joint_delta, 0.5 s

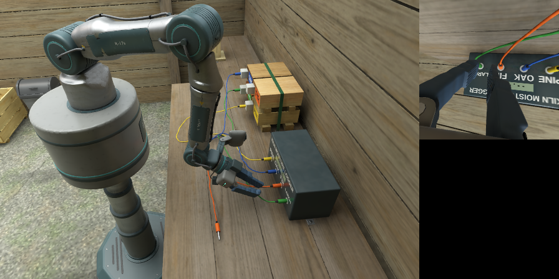R joints 40 73 117 -13 -66 7, 503 -334 82, 74 -37 -56, 52 84 14, 22. Torso joints 410. Camera 191 -873 810, 20 74 -65, 95 -30 -4

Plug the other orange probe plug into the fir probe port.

R438512533749456559500
